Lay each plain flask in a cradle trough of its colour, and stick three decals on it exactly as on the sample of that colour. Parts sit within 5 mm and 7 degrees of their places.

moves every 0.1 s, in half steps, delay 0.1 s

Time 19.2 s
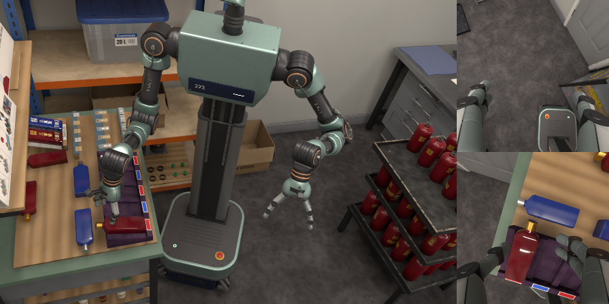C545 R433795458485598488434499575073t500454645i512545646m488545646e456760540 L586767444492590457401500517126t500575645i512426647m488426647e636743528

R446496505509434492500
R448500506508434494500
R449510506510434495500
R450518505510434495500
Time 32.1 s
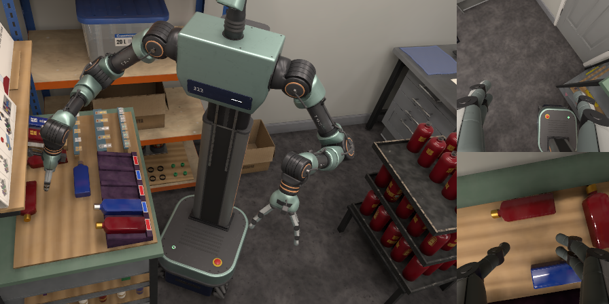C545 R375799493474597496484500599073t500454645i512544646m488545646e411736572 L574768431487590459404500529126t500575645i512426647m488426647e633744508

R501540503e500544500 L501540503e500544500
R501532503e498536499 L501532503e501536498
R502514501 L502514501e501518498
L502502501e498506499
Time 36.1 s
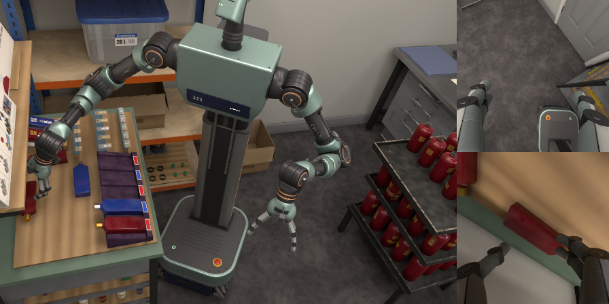C545 R360809489458590488576528442073t500454645i512544646m488545646e411746569 L574777431487590459404500529126t500575645i512426647m488426647e633753508

R492498499528438511500
R492498499530438512500
R492496499530438512500
R494496500528442511500
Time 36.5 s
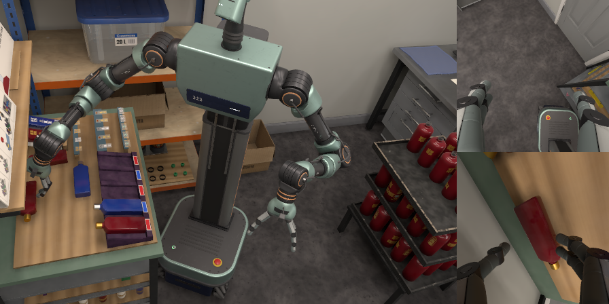C545 R357809488456589487590543494073t500454645i512544646m488545646e411746569 L574777431487590459404500529126t500575645i512426647m488426647e633753508

R497498501516462508500
hold
hold
hold
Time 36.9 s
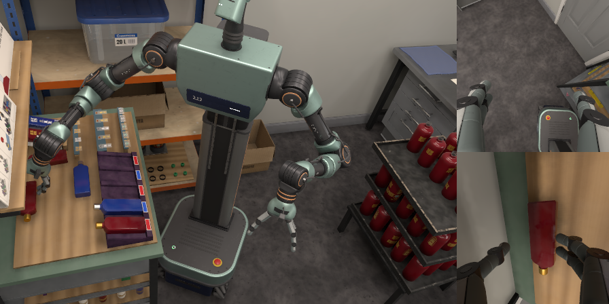C545 R356809488455588486585547525073t500454645i512544646m488545646e411746569 L574777431487590459404500529126t500575645i512426647m488426647e633753508

R492512497505498491500
R487526496508498482500
R489528494509498473500
R492522497510498470500
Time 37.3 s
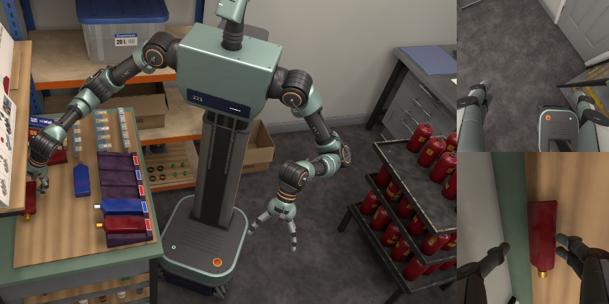C545 R355812487461591489587541527073t500454645i512544646m488545646e411747565 L574777431487590459404500529126t500575645i512426647m488426647e633753508

R494516500509498467500
R497514501509500467500
R497514501508500469500
R498516499508500471500
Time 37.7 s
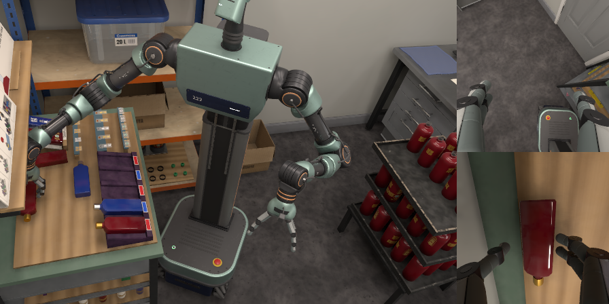C545 R354816487483598495594518530073t500454645i512544646m488545646e410747553 L574777431487590459404500529126t500575645i512426647m488426647e633752508

R500518500507500479500
R502518501504500487500
R502512501
R501502503
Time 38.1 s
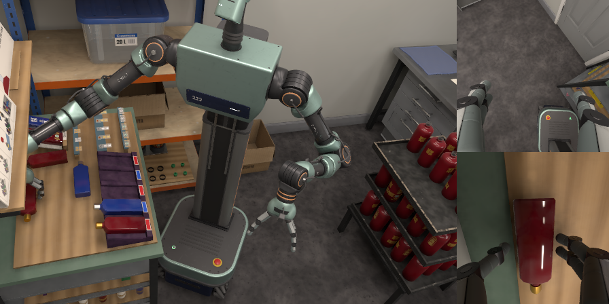C545 R354820487499600500595501531073t500454645i512544646m488545646e410744541 L574777431487590459404500529126t500575645i512426647m488426647e633752508

hold
hold
Rt500505500i500495500m500496500
Rt500513500i500488500m500488500
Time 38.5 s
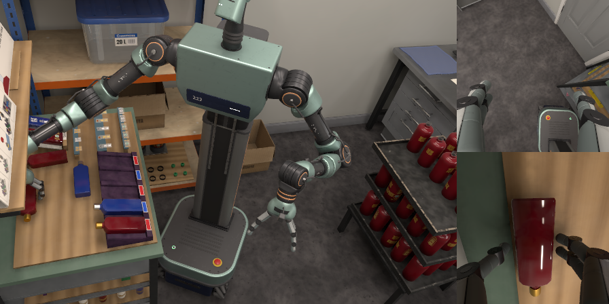C545 R354821487500600500595500531073t500454645i512544646m488545646e410744540 L574777431487590459404500529126t500575645i512426647m488426647e634752508

Ri500488500m500488500
Rt500501500i500499500m500499500
Rt500504499i500496499m500497499
Rt500518496i500487498m500488498
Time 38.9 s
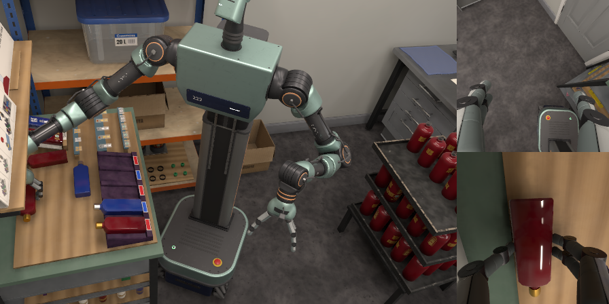C545 R354821487500600500595500531057t500463645i512537647m488537647e410744540 L574777431487590459404500529126t500575645i512426647m488426647e633752508

Rt500533489i500474494m500475494
Rt500532489i500474493m500475494
R502496501499500502500t500532489i500473493m500474494
R501484503495500515500
R503472503492500529500t500531490m500475494
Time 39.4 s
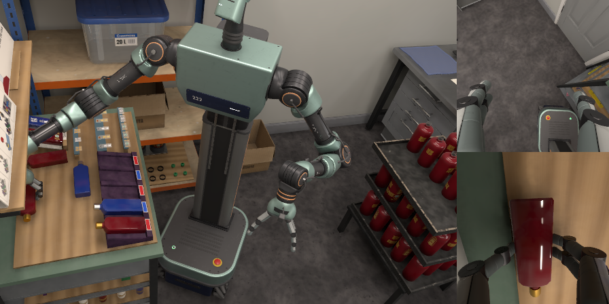C545 R354821487500600500595500531052t500466645i512535646m488535646e410744541 L574777431487590459404500529126t500575645i512426647m488426647e633752508

R507466504489500540500
R509462503486500548500
R522456511487500546500t500530490i500474494m500476494
R542444531489502532500
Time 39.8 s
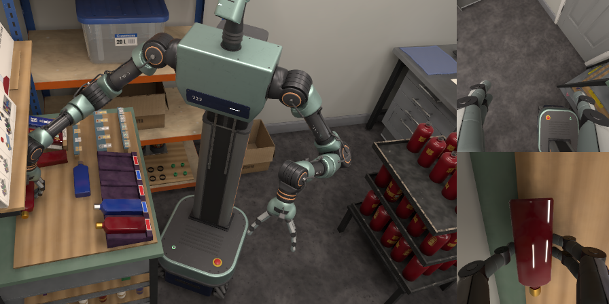C545 R354815487473596493591528529052t500466645i512535646m488535646e411747558 L574777431487590459404500529126t500575645i512426647m488426647e634752508

R567442545493506515500
R591450545496512501500
R606460542498520493500
R616466537497528491500
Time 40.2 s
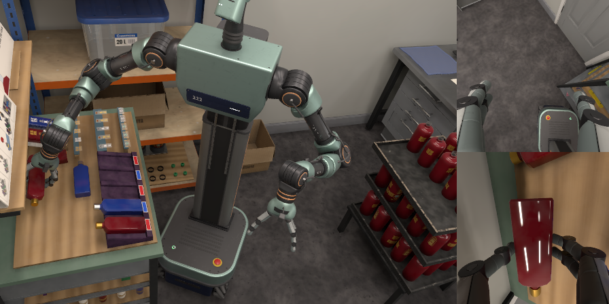C545 R366805495458590489587543523052t500466645i512535646m488535646e407738578 L574777431487590459404500529126t500575645i512426647m488426647e633752508

R618472531496534488500
R618476524494542485500t500529491i500475494
R619478523490550484500
R620482519489556484500
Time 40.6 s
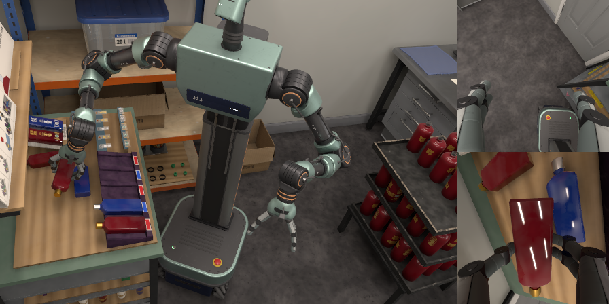C545 R391799502463593495593537500052t500466645i512535646m488535646e408736584 L574777431487590459404500529126t500575645i512426647m488426647e633753508

R617486516486562485500
R609490509484564486500
R604494505481564487500
R597498500480564489500
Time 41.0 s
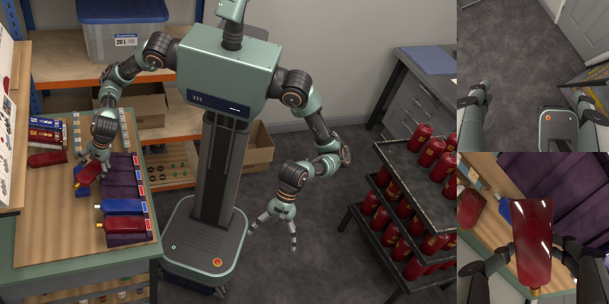C545 R415797505472596499587525457052t500466645i512535646m488535646e424752584 L574777431487590459404500529126t500575645i512426647m488426647e633753508

R588504495479562493500
R577508490480560496500
R566514484480558497500
R547522473481558500500
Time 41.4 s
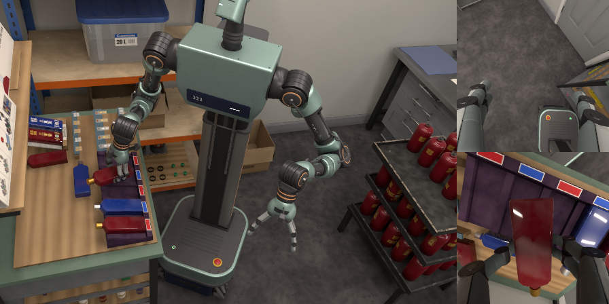C545 R434798504477597496559511420052t500466645i512535646m488535646e458767581 L574777431487590459404500529126t500575645i512426647m488426647e633753508

R529526470483552501500
R511516480489530501500
hold
hold
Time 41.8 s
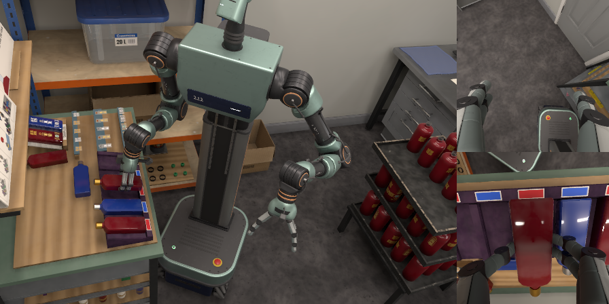C545 R441802499475597493528501404052t500466645i512535646m488535646e481769574 L574777431487590459404500529126t500575645i512426647m488426647e633753508

hold
hold
R501500503
R497514501
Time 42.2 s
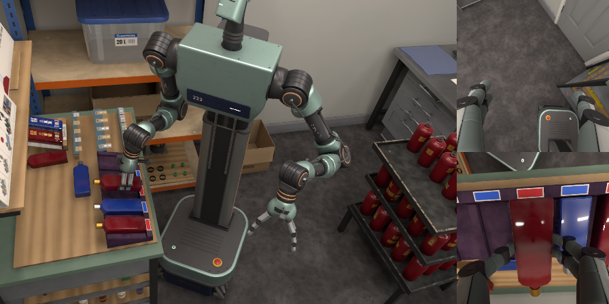C545 R441802499475597493528500404052t500466645i512535646m488535646e481769574 L574777431487590459404500529126t500575645i512426647m488426647e633753508

R492528499
R489532501
R491530501
R495524503
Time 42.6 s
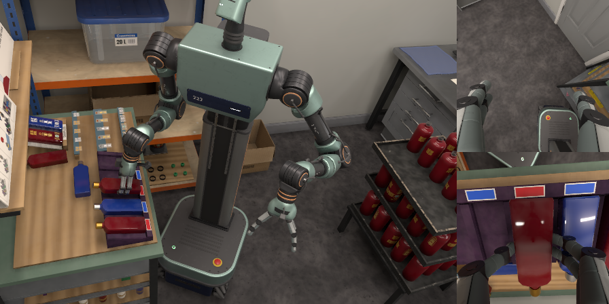C545 R439807498475597493528500404052t500466645i512535646m488535646e478769576 L574777431487590459404500529126t500575645i512426647m488426647e633753508

R497516501497498501500
R497512501
R499508502
hold
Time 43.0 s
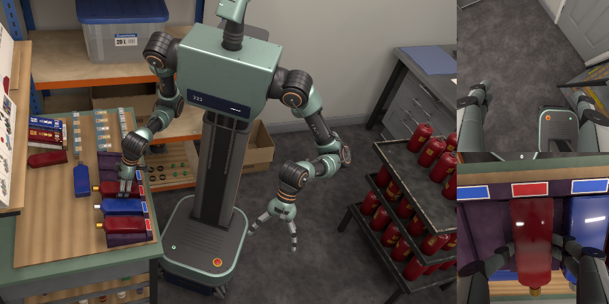C545 R439812498475596492529500404052t500466645i512535646m488535646e477768578 L574777431487590459404500529126t500575645i512426647m488426647e633753508

R499500502
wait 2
Rt500522494i500481496m500482496
Rt500508499i500493499m500494499
Rt500499500i500501500m500501500
Rt500498500i500502500m500502500
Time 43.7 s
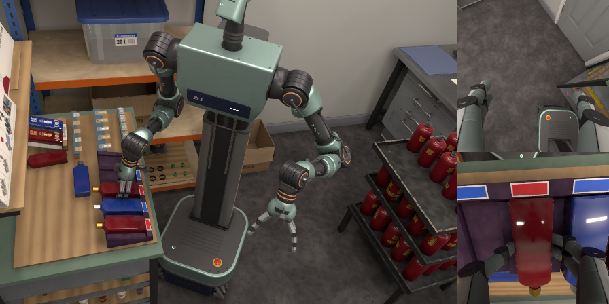C545 R439813498475596492529500404054t500464645i512536646m488536646e477768578 L574777431487590459404500529126t500575645i512426647m488426647e633753508

Rt500497500i500503500m500503500
Ri500503500m500503500
Rt500498500
Rt500498500
R501496503t500498500
R505482504
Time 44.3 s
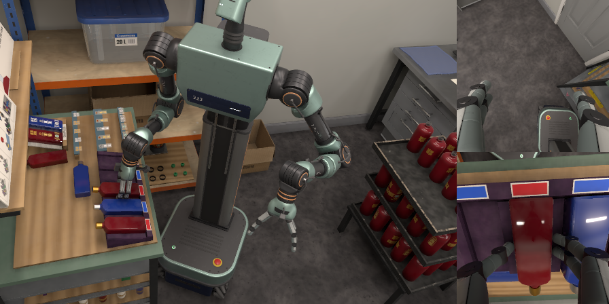C545 R439812498475596492529500404061t500461645i512539646m488539646e477768578 L574777431487590459404500529126t500575645i512426647m488426647e633753508

R509466505
R511456504
R513458504
R507474504
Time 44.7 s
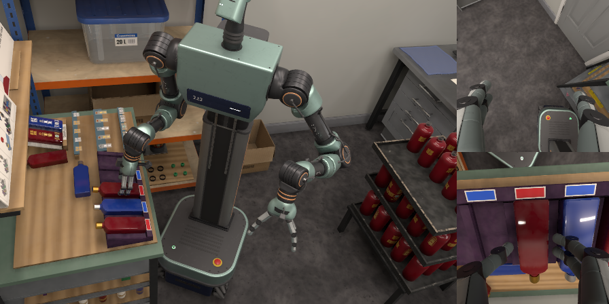C545 R441806499475596492529499404062t500460645i512539646m488539646e480768577 L574777431487590459404500529126t500575645i512426647m488426647e633753508

hold
hold
hold
R499498502
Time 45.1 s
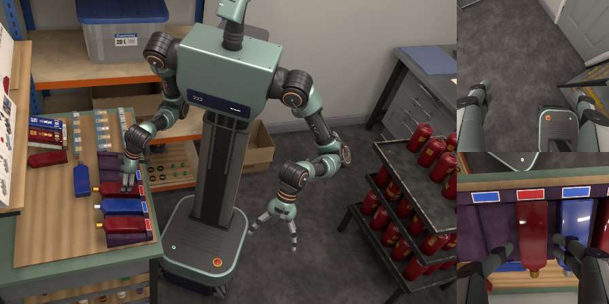C545 R441804499475596492529500404062t500460645i512539646m488539646e482768576 L574777431487590459404500529126t500575645i512426647m488426647e633753508

R499496504500502500500t500496500i500503500m500503500
R487482513501504498500
R472470522501508498500
R450472511501516496500
